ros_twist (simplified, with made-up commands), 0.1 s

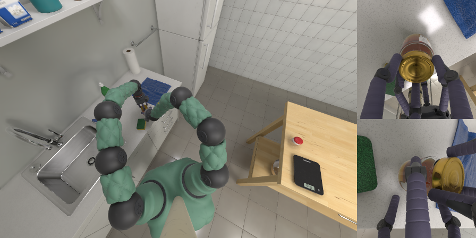R 653 45 45, 67 22 -71, 67 23 71, 74. L 679 53 95, -1 0 -100, 55 -84 0, 55. Camera 40 -22 914, 46 -17 -87, -34 -94 0

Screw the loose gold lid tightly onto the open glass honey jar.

right_twist: {linear: {x: 0.000, y: 0.000, z: 0.000}, angular: {x: 0.00, y: 0.00, z: 0.00}}
right_gripper: {position: 0.086}
left_twist: {linear: {x: 0.000, y: 0.000, z: 0.000}, angular: {x: 0.00, y: 0.00, z: 0.00}}
left_gripper: {position: 0.066}
